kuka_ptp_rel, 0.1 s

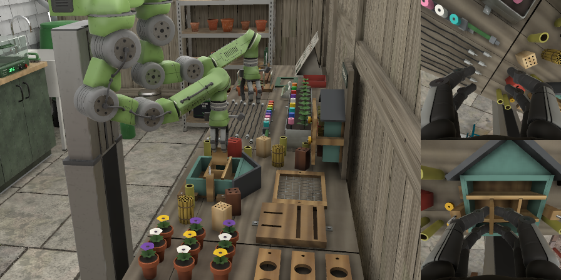R joints -49 -28 82 54 128 137 -94, 330 90 135, 0 0 -100, 2 -100 0, 3, tips 19 -7 147, 18 11 146, -18 10 146, -18 -9 146. L joints 41 -15 92 35 121 146 -162, 401 479 211, 0 0 -100, 47 -88 0, 56, tips 18 36 147, 18 -36 146, -18 -36 146, -18 36 146. Torso joints 813. Base. Camera 609 -1493 771, -18 92 -35, 98 18 -3

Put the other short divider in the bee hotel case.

R: PTP_REL {A1 0.22, A2 0.21, A3 -1.26, A4 0.43, A5 1.20, A6 -1.18, A7 0.44}
R: GRIP(0.4)
L: GRIP(55.6)
